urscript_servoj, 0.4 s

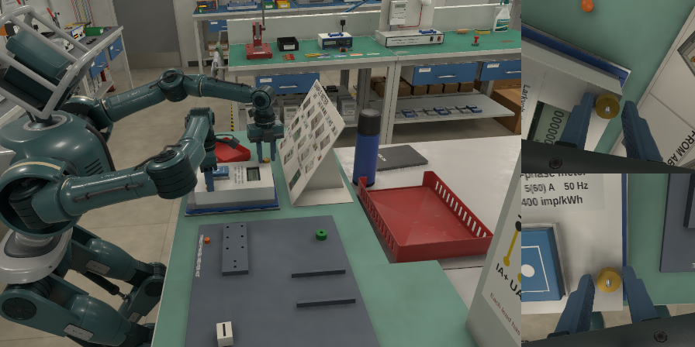R joints 102 16 -94 96 -78 89 -104, 419 -1 93, 0 0 -100, 7 -100 0, 31. L joints 107 8 -120 45 122 -84 125, 615 117 93, 0 0 -100, 100 7 0, 31. Torso joints 266. Base. Camera 420 -1019 710, 13 85 -51, 98 -18 -5
servoj([1.7856, 0.2706, -1.6338, 1.6734, -1.3625, 1.5459, -1.8151]) # right
rq_move(182) # right
servoj([1.8703, 0.1433, -2.0965, 0.7894, 2.1226, -1.4588, 2.1763]) # left
rq_move(182) # left
set_torso([0.266])
set_base([0.000, 0.000, 0.0000])

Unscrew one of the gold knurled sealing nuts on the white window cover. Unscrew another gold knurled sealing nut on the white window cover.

servoj([1.8266, 0.2675, -1.6815, 1.6754, -1.3266, 1.5053, -0.9315]) # right
servoj([1.8350, 0.1586, -1.9992, 0.7836, 2.0299, -1.4970, 1.2995]) # left
